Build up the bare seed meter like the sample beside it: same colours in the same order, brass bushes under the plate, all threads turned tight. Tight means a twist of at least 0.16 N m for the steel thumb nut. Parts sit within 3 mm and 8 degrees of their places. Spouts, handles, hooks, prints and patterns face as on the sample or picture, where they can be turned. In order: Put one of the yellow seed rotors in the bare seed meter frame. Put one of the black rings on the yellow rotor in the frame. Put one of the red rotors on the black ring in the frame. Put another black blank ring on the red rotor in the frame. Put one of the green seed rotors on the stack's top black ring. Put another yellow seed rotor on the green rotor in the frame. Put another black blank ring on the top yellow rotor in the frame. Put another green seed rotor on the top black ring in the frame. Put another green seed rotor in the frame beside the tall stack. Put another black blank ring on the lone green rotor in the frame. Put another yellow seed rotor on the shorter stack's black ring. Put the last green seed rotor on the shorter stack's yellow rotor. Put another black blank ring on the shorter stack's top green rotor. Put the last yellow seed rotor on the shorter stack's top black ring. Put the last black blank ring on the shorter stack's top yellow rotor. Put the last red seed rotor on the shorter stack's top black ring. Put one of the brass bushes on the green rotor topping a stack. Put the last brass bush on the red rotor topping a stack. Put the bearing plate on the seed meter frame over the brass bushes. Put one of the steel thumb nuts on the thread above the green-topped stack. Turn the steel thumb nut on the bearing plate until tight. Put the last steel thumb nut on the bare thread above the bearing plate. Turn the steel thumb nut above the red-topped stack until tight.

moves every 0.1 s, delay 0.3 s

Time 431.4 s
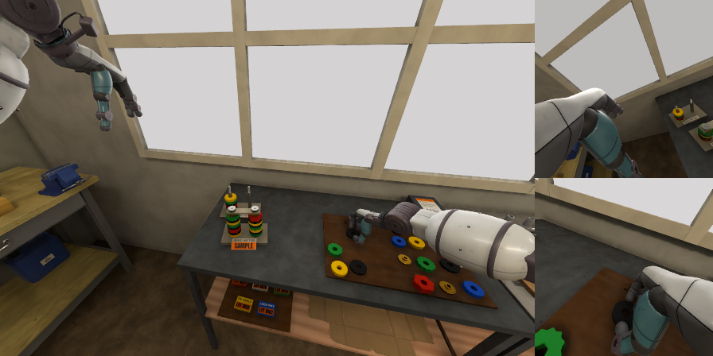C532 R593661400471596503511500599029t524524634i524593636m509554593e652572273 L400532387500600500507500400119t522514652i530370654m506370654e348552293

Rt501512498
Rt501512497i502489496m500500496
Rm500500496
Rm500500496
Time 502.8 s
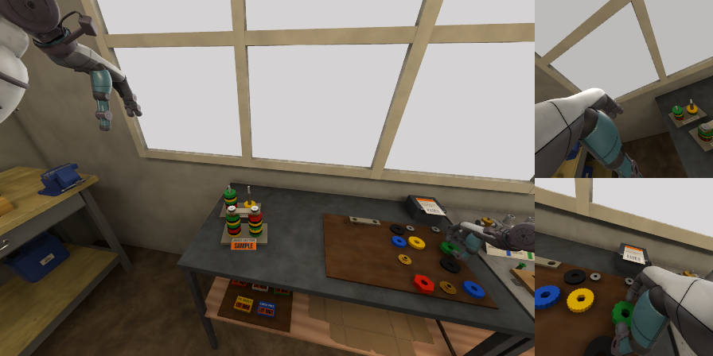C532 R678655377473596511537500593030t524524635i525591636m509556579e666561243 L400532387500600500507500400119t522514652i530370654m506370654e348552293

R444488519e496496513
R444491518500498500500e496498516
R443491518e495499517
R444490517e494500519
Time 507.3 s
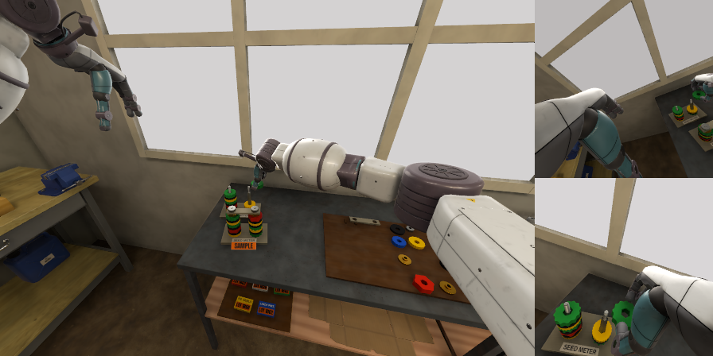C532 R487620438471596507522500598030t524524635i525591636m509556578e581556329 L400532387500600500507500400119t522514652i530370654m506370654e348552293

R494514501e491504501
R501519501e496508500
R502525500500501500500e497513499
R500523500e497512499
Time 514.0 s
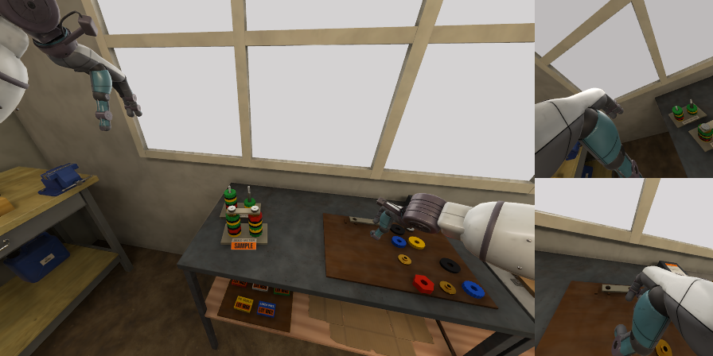C532 R606639385475596516555500584034t523521639i523596640m509555592e662557257 L400532387500600500507500400119t522514652i530370654m506370654e348552293

R554513477500504500500e508498468
R554512477500505500500e507497469
R554512476500505500500e506496471
R552513476500504500500
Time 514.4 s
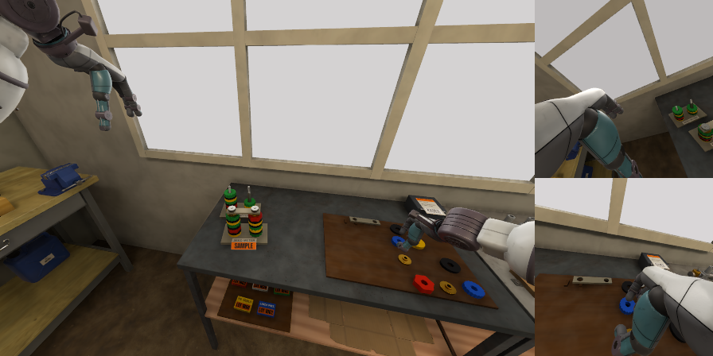C532 R627643375476596517559500581034t523521639i523596640m509555592e667555242 L400532387500600500507500400119t522514652i530370654m506370654e348552293

R549510479500504500500
R544509481500504499500
R532507486
R520505491500502500500
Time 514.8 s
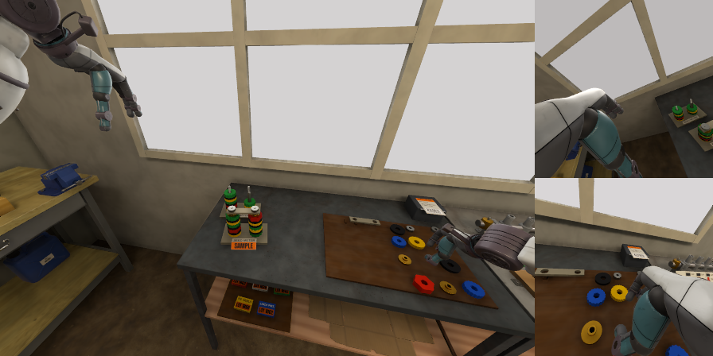C532 R649648365477595519564500577034t523521639i523596640m509555592e670554230 L400532387500600500507500400119t522514652i530370654m506370654e348552293

R510502496
R505501499
hold
hold
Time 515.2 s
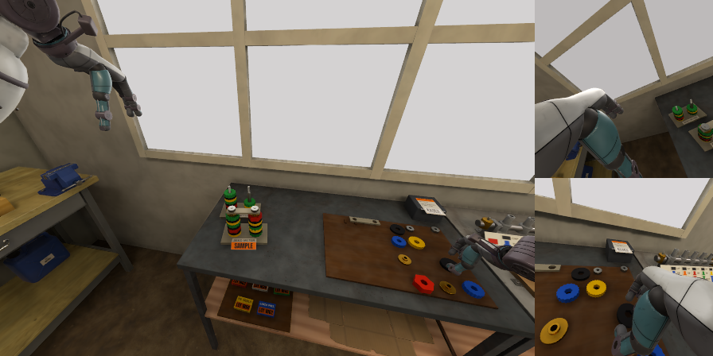C532 R662651360478596520567500575034t523521639i523596640m509555592e670553224 L400532387500600500507500400119t522514652i530370654m506370654e348552293

hold
R504506503
R508512506
R509516507500499500500
R508514506
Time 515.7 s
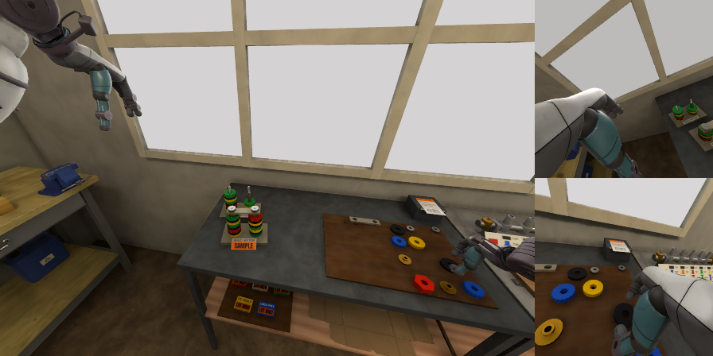C532 R664652359478596520567500574034t523521639i523596640m509555592e670553223 L400532387500600500507500400119t522514652i530370654m506370654e348552293

R505513504
R502512502
R500508500
hold
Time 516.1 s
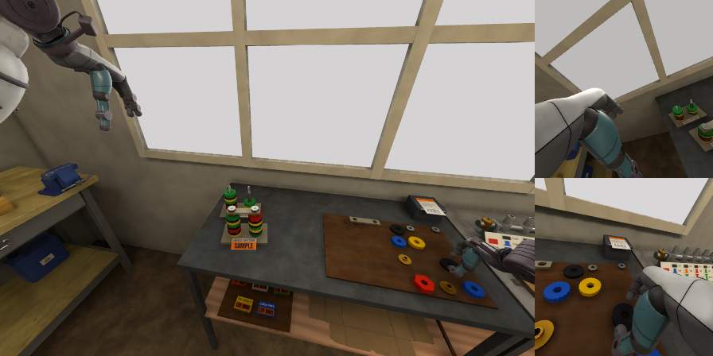C532 R667657361478596519567500574034t523521639i523596640m509555592e670555227 L400532387500600500507500400119t522514652i530370654m506370654e348552293

R500500500
Rt501502496i501498497
Rt501505495i501495495
hold
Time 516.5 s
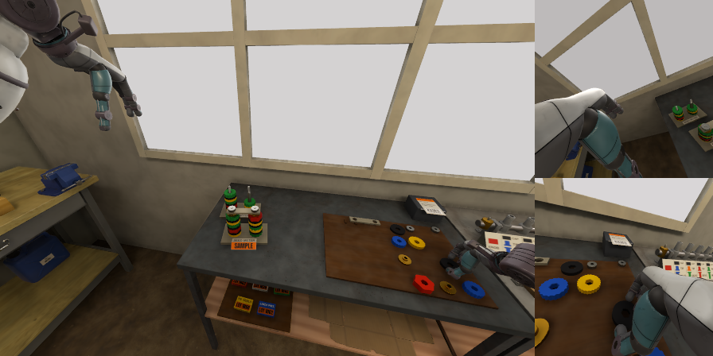C532 R667660362478596520567500574034t523521639i523596640m509555592e670556228 L400532387500600500507500400119t522514652i530370654m506370654e348552293

Rt500504498i501496498
Rt499500502i500498500
Rt500504501i501493499m500500497
Rt500510500i501489498m500499496
Rt501512498i502489497
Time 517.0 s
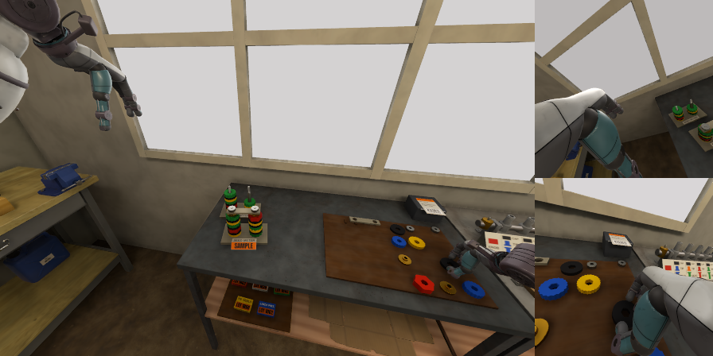C532 R668660362478596520567500574029t524524635i524593636m509555592e670556228 L400532387500600500507500400119t522514652i530370654m506370654e348552293

Rt501512497i502489496m500500496
Rm500500496
R500500500m500500496
Rm500500496
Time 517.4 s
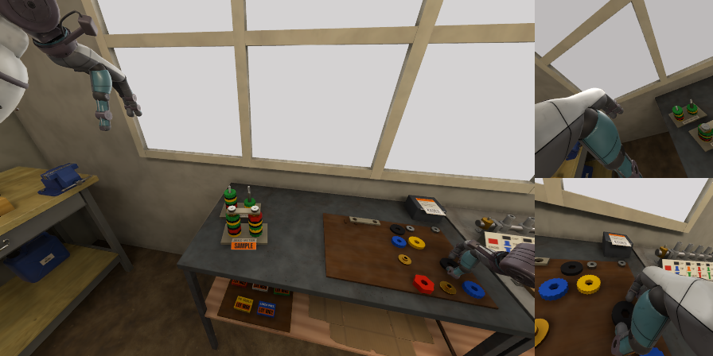C532 R668660362478596520567500574029t524523637i524592637m509554589e670556228 L400532387500600500507500400119t522514652i530370654m506370654e348552293

R500499500
Rm500500496
hold
Rm500501497
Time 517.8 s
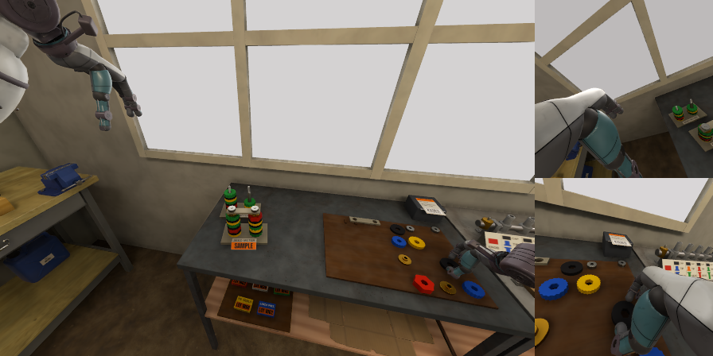C532 R668660362478596520567500574029t524523637i525592636m509554584e670556228 L400532387500600500507500400119t522514652i530370654m506370654e348552293

hold
hold
R499494500
R497487501
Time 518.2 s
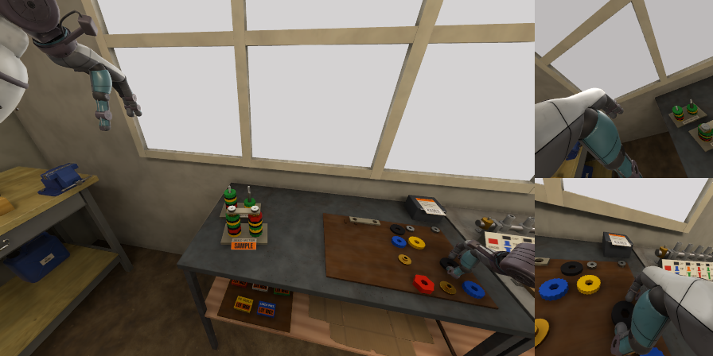C532 R668660362478596520567500574030t524523637i525592636m509555580e670556228 L400532387500600500507500400119t522514652i530370654m506370654e348552293

R487479506
R475477511500498500500e500494505
R461480518500496500500e498496514
R453484522499494500500
R447488524499493500500
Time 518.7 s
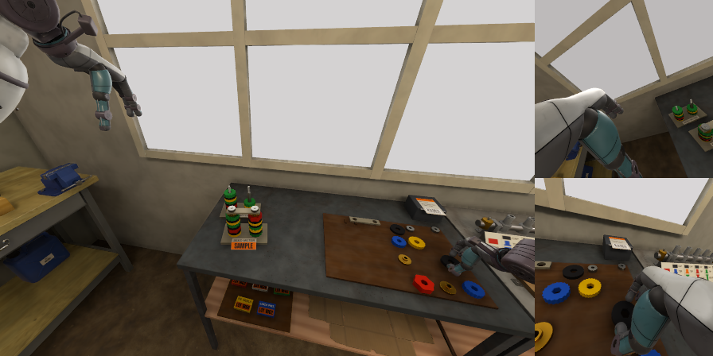C532 R666655362478596520567500574030t524523637i525592636m509555579e670555227 L400532387500600500507500400119t522514652i530370654m506370654e348552293

R446491523499492500500
R447491524500492500500
R447489524501492500500e493501530
R447490523500492500500e491500533
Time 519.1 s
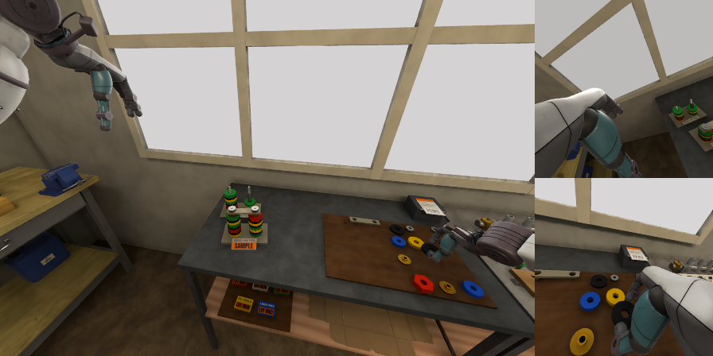C532 R648649371477596518561500579030t524523637i525592636m509555579e669555235 L400532387500600500507500400119t522514652i530370654m506370654e348552293

R447490524500492500500e490501533
R447489524500492500500e488502533
R447492523500493500500t500512496i501490497m500501499e487502534
R447490524500493501500e486501535
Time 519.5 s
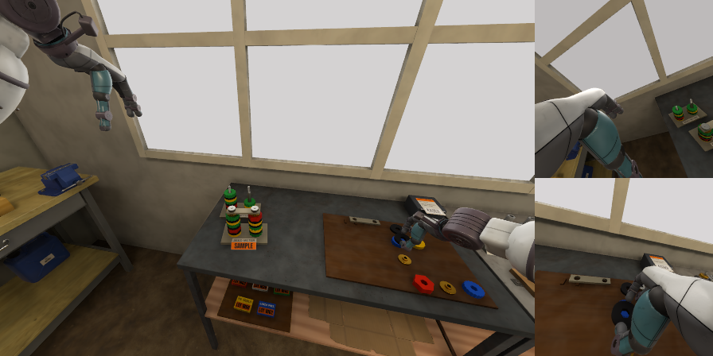C532 R627645380475596515552500585030t524523637i525592636m509555579e666556246 L400532387500600500507500400119t522514652i530370654m506370654e348552293

R446491524500492501500e484501536
R447490524500492500500e482501536
R447489524501492500500e480500537
R447490523500493500500e479500537
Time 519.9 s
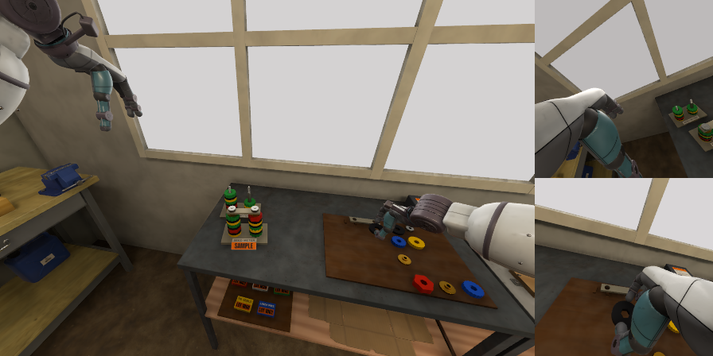C532 R605641390474596512543500590030t524523636i525592637m509556579e661557260 L400532387500600500507500400119t522514652i530370654m506370654e348552293

R447491523500493500500e477501537
R447489524501493500500e475500536
R447490524501492500500e473499536
R446491523500492500500e471499536
